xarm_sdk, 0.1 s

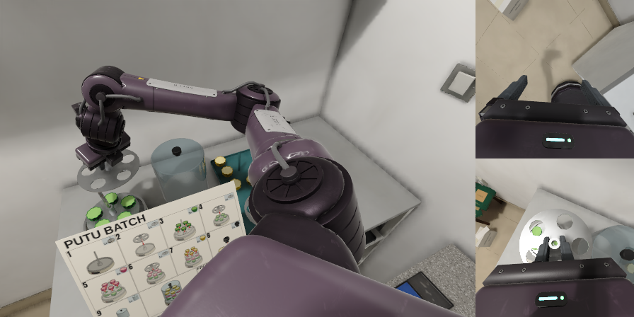R 599 -340 289, 52 -11 -85, -20 -98 0, 19. L 557 264 84, 10 0 -99, 0 -100 0, 110. Base. Head -66 45. Camera 90 -76 749, 28 -65 -70, -92 -40 0
right.set_servo_cartesian([598.7, -340.4, 289.2, 179.9, -32.0, -11.5])
right.set_gripper_position(150)
left.set_servo_cartesian([557.3, 263.7, 83.7, -179.9, -6.0, 0.0])
left.set_gripper_position(850)
base.move(0.0, 0.0, 0.0)
head.move(-66.3, 44.7)

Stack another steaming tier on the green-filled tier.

right.set_servo_cartesian([625.9, -309.8, 264.9, 179.8, -32.1, -12.0])
right.set_gripper_position(104)
left.set_servo_cartesian([557.2, 263.6, 83.8, -180.0, -6.0, 0.0])
base.move(0.0, 0.1, 0.0)
